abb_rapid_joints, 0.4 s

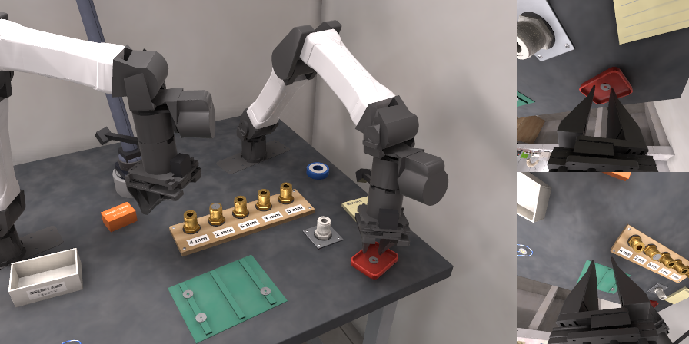R joints 50 12 91 75 91 22, 240 -66 124, 4 2 -100, -47 88 0, 28. L joints 6 37 75 56 80 -35, 498 250 28, 17 -19 -97, 67 74 -2, 26. Camera 860 -291 607, -67 50 -55, 61 80 -1
T_ROB_R: MoveAbsJ [49.9,11.6,90.7,75.2,91.1,21.5], vmax, fine, tool0;
T_ROB_R: g_MoveTo 28.2;
T_ROB_L: MoveAbsJ [6.0,37.3,75.3,56.4,80.3,-35.3], vmax, fine, tool0;
T_ROB_L: g_MoveTo 26.1;

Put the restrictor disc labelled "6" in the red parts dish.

T_ROB_R: g_MoveTo 28.1;
T_ROB_L: MoveAbsJ [5.9,24.9,80.2,62.5,80.3,-35.3], vmax, fine, tool0;
